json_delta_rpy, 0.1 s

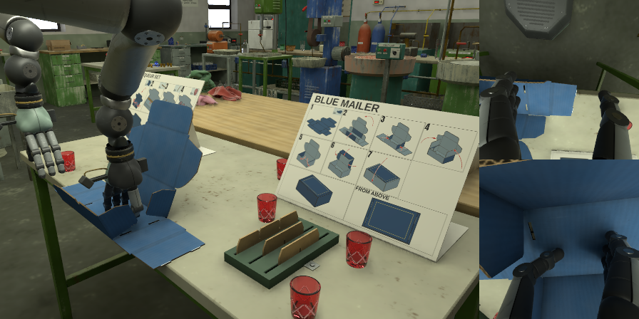R 465 -71 797, 5 -1 -100, 2 100 -1, 61, tips 0 -1 140, 23 78 144, 0 78 145, -23 79 144. L 365 196 889, 0 -1 -100, -1 100 -1, 126, tips 0 75 145, 23 -74 147, 0 -74 147, -23 -74 146. Base. Camera 99 -822 1220, 65 68 -33, 72 -69 -1

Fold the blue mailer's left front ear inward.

{"right": {"grip": 0.45, "index": {"index_x": 0.0, "index_y": -1.0, "index_z": 0.4}, "middle": {"middle_x": 0.0, "middle_y": -1.0, "middle_z": 0.5}, "ring": {"ring_x": 0.0, "ring_y": -1.2, "ring_z": 0.4}}, "left": {"position": {"x": -8.9, "y": 6.5, "z": -0.5}, "rotation": {"roll": -0.2, "pitch": -0.1, "yaw": 0.2}}}
